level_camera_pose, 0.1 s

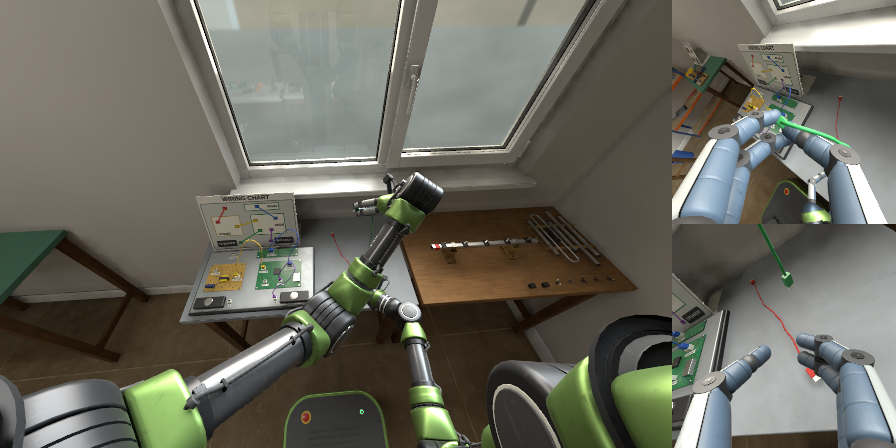R 112 831 432, -23 57 79, 92 39 -1, 28, tips 0 -23 145, 12 22 146, -12 22 147. L 74 493 500, -71 59 39, 70 53 48, 0, tips 0 6 142, 12 -12 147, -12 4 142. Base. Camera 1668, 0 74 67, 100 0 0
R528708358477557579592539499028t500500500i500500500m500500500 L519623375429559539570553548000t500500500i500500500m500500500 B500500500

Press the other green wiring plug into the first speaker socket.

R528706362473559576592539502028 Lt500476485i500528486m500511493
